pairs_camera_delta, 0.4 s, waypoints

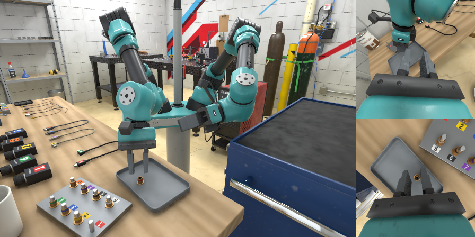R -102 130 531, 8 98 -18, -99 6 -14, 25. L 16 17 613, -94 30 -15, -12 14 98, 25. Camera 1250, 0 -93 -37

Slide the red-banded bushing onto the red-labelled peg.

R: position x=+0 y=+24 z=+7 rotation rx=+0.1 ry=+0.0 rz=-0.1 | L: position x=+0 y=+0 z=+0 rotation rx=+0.0 ry=-0.1 rz=+0.0
